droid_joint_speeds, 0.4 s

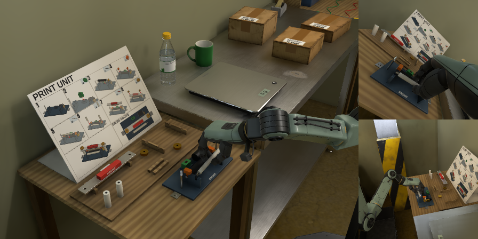R joints -9 -6 118 -44 -82 50, 527 -79 27, 13 -24 -96, 65 -71 27, 7, tips 20 43 148, 31 69 150, 9 70 149, -14 52 67. Torso joints 718. Base. Camera 815 840 813, -17 -81 -56, -98 22 -2

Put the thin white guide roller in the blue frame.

[0.01, 0.00, -0.04, 0.01, 0.00, 0.03, 1.00, 0.000, 0.000, 0.000, 0.000, 0.000, 0.000, 0.000, 0.000, 0.000, 0.000, 0.000, 0.000, 0.000, 0.000, 0.000, 0.000]
